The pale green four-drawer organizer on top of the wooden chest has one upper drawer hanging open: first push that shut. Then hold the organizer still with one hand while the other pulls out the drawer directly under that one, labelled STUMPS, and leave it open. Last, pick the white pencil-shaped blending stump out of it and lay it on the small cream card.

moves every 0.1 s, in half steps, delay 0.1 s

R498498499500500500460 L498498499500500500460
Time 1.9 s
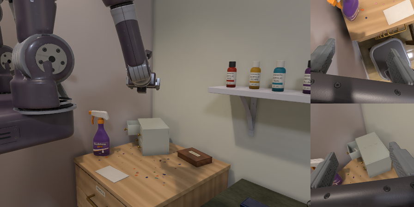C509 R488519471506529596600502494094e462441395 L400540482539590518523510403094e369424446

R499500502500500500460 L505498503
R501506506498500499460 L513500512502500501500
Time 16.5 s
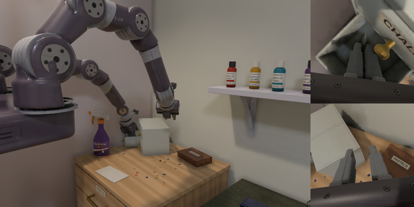C509 R518557496519558579597500476028e478468419 L468605550521589541572514432007e421504491

L500496497500500500497
L499492494500498500505
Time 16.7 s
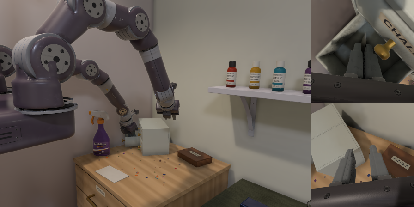C509 R518557496519558579597500476028e478468419 L468605550521589541572514432007e421504491

L497488490
L497480488500496500500
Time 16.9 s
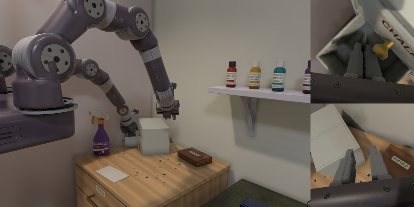C509 R518557497519558579597500476028e478468419 L468604549521589541573514433007e422502490

L498472486500492500500
L496468485500492500500
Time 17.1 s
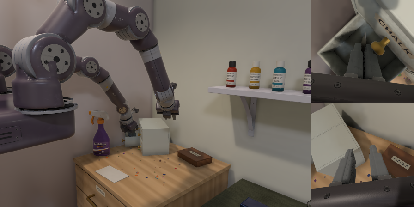C509 R518557497519558579597500476028e478468419 L468601548520589541575514435007e422499490

L495466489500492500500
L495466494500492500500
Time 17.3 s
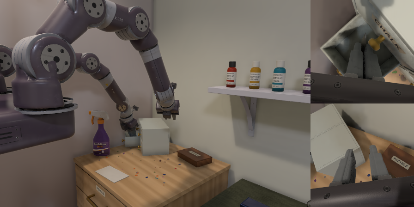C509 R518557496519558579597500476028e478468419 L468597547519589542577514437007e423495489

L492466494499494502500
L487468493499496502500
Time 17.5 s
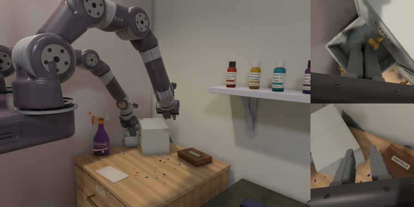C509 R518557496519558579597500476028e478468419 L467594546517589542578514439007e423491489

L482470494
L479478495500498500500
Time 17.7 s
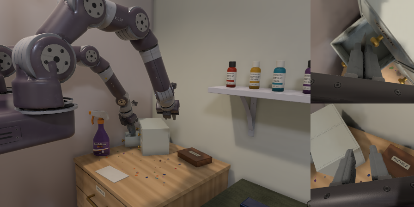C509 R518557497519558579597500476028e478468419 L465590546517589542579514440007e422487489

L482484494
L488492496
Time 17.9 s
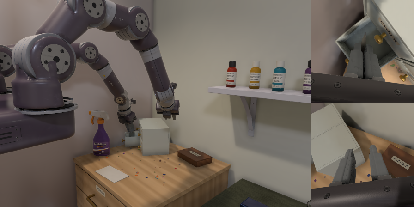C509 R518557496519558579597500476028e478468419 L464589546517589542579514440007e422485489

hold
hold
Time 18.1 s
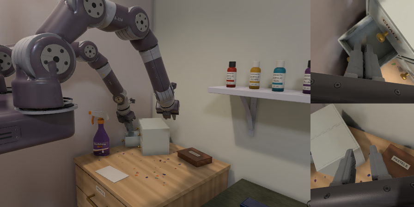C509 R518557496519558579597500476028e478468419 L463589546516589542579514440007e421485489

hold
L499496487
L500494476501498498500
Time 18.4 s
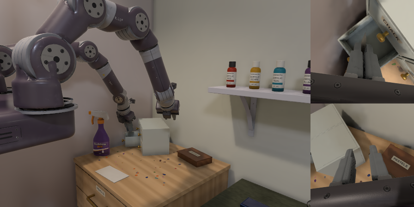C509 R518557497519558579597500476028e478468419 L463589546516589542579514440007e422484488

L503494458500494500500
L506492443500490500500
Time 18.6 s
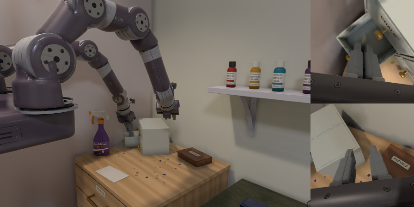C509 R518557497519558579597500476028e478468419 L464588543516589543580514441007e423482486

L509492433500482497500
L511494427500476497500
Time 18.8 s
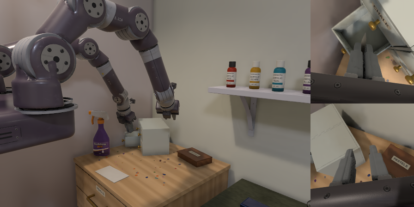C509 R518557497519558579597500476028e478468419 L465587536515589544583513445007e425480482

L513496426500470497500
L514496429498466496500
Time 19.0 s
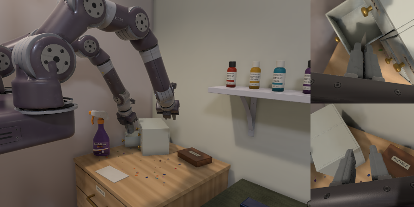C509 R518557496519558579597500476028e478468419 L466587528511588545588512454007e428479476

L511498429498466496500
L508502427498466496500
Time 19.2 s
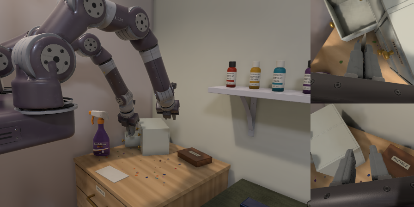C509 R518557496519558579597500476028e478468420 L468586520507589546593511466007e430479471

L499508423500468497500
L489512419500470497500
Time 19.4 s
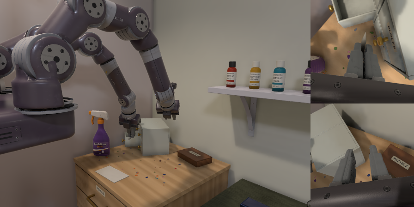C509 R518557496519558579597500476028e478468420 L469587512502589546597509479007e433479465

L478518413498472496500
L470524407498472496500
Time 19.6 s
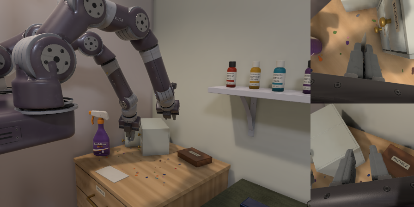C509 R518557496519558579597500476028e478468420 L468589503498589546599508490007e434479460

L464528406500472497500
L464528406498474499500
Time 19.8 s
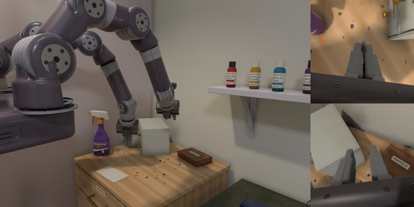C509 R518557496519558579597500476028e478468419 L465592493494589546600506500007e436480454

L464530406497474498500
L463530407498474496500
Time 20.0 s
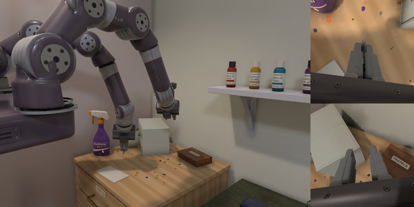C509 R518557496519558579597500476028e478468420 L461595482490589545599505510007e437482447

L467530415498476496500
L469530426497480498500
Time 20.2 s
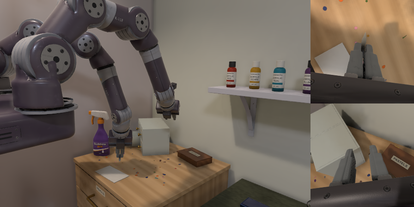C509 R518557496519558579597500476028e478468420 L457598472488589544598504520007e437484441

Re500502500 L473530444497486500500e518520468
L482530463498492499500
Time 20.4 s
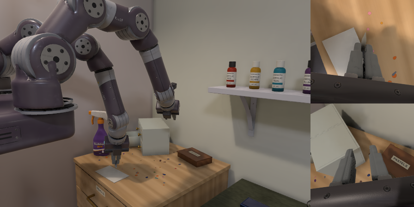C509 R518557496519558579597500476028e478469419 L454602465485589543596503527007e439486437

L488526479
L493520490
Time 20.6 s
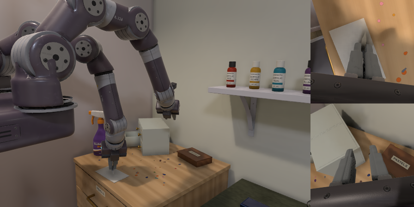C509 R518557496519558579597500476028e478469420 L453605461484589542596503529007e440488435

L496512495
L497506498
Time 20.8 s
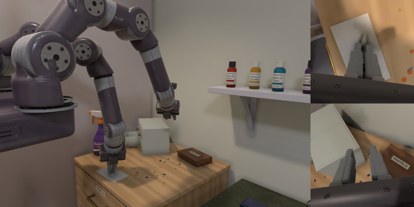C509 R518557496519558579597500476028e478469419 L452607460484589542596503529007e440489435

hold
hold
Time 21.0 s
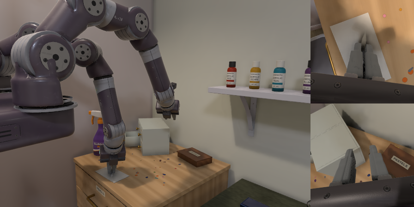C509 R518557496519558579597500476028e478469420 L452607460485589542596503529007e440489435

L498498499500500500500
hold
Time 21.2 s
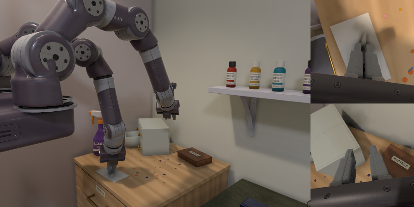C509 R518557496519558579597500476028e478469420 L452607460485589542596503529007e440489435

hold
hold
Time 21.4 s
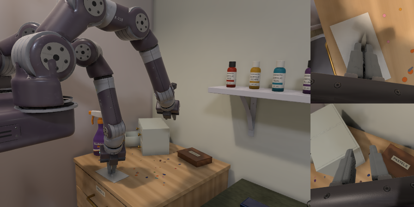C509 R518557496519558579597500476028e478469419 L453607460485589542596503529007e440489435

L499498502500500500515
hold
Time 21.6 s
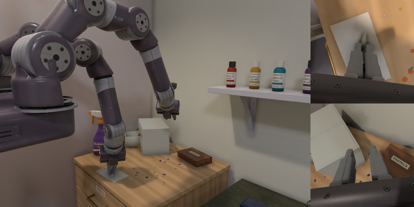C509 R518557496519558579597500476028e478469419 L453607460485589542596503529010e440489435

hold
L496494499
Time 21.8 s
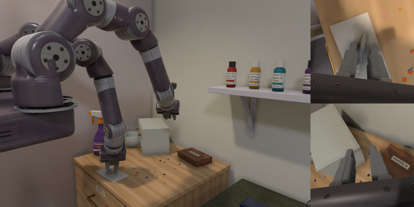C509 R518557496519558579597500476028e478469419 L453607461484589542596503529022e440489435

L496486499
L501470496497500500500
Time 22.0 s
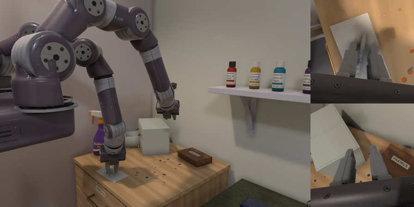C509 R518557496519558579597500476028e478469419 L452606460484589542596503529022e440488435

L506454492
L513442485
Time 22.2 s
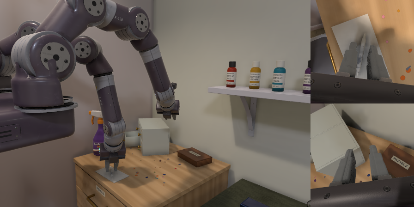C509 R518557496519558579597500476028e478469419 L453602460484590541596503529022e439483435

L519432477
L523430472
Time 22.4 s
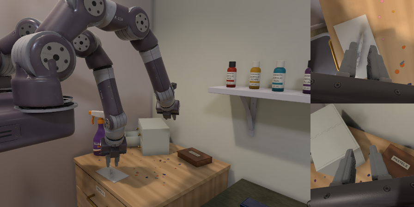C509 R518557496519558579597500476028e478469419 L455595458485590541596503529022e438477433

L521436473
L517450480
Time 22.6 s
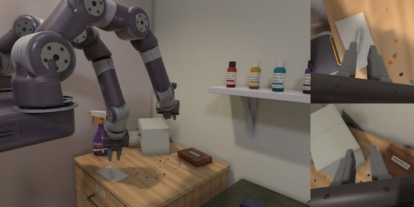C509 R518557496519558579597500476028e478469419 L458588455485590541596503529022e437472431

L509466487
L503482492
